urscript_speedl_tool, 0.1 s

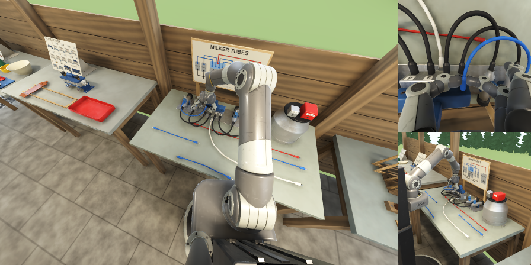R 46 741 715, -12 99 8, -93 -14 35, 6, tips 0 -17 157, 30 95 176, 0 12 159, -30 95 176. Base. Head 2 56. Camera 863, 0 83 56, 100 0 0

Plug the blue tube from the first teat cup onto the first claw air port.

speedl(in_tool([-0.034, 0.000, 0.000, 0.00, 0.00, 0.00]), a=5)
rq_move(255)
set_thumb([0.000, 0.000, 0.000])
set_index([0.000, 0.000, 0.000])
set_middle([0.000, 0.000, 0.000])
set_ring([0.000, 0.000, 0.000])
set_base([0.000, 0.000, 0.00])
set_head([0.00, 0.00])
